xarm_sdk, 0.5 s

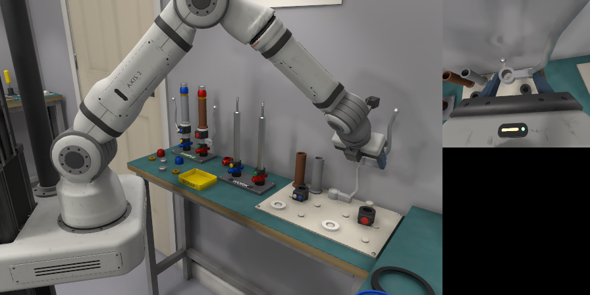R 750 -22 169, 60 39 -70, 55 -84 0, 70. Camera 223 -719 499, 18 92 -35, 98 -20 0
arm.set_servo_cartesian([750.0, -21.6, 169.0, 180.0, -45.9, 33.3])
arm.set_gripper_position(543)

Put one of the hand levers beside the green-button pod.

arm.set_servo_cartesian([668.7, 66.9, 243.9, 180.9, -45.3, 33.1])
arm.set_gripper_position(473)
